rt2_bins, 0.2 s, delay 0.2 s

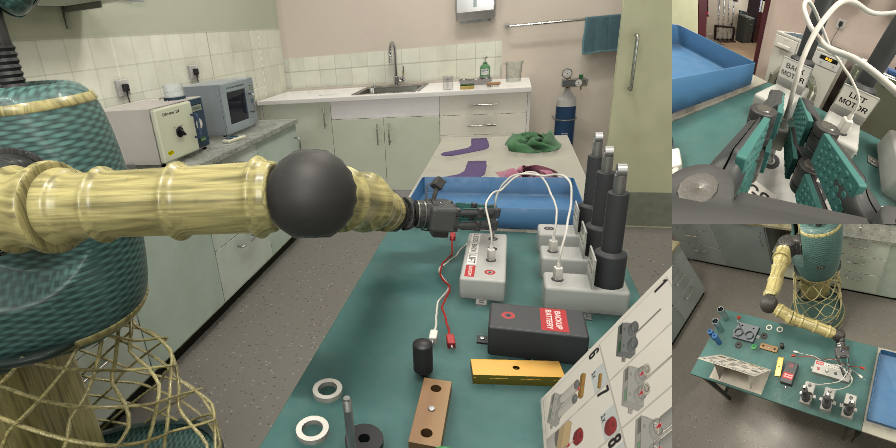R 962 41 102, 99 2 -17, 2 -100 1, 13. Camera 572 -953 519, 4 93 -36, 99 -8 -9

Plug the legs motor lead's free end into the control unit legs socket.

0 129 127 118 128 128 128 255
